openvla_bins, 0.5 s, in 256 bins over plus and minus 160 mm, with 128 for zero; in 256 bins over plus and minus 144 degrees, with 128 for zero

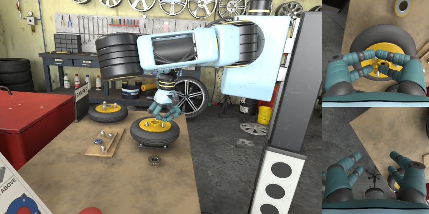R 23 -109 1073, -5 94 33, -49 26 -83, 58, tips 18 -37 131, 19 37 131, -19 37 131, -19 -37 131. L 14 58 798, -5 94 34, -93 8 -36, 0, tips 19 7 108, 19 -7 108, -19 -13 109, -19 14 110. Base. Camera 426, 5 -94 -34

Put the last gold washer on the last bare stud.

128 128 128 128 128 128 133 128 128 128 128 128 128 128 128 128 128 128 128 130 142 126 128 128 128 0 128 128 128 128 128 128 128 128 128 128 128 128 128 128 128
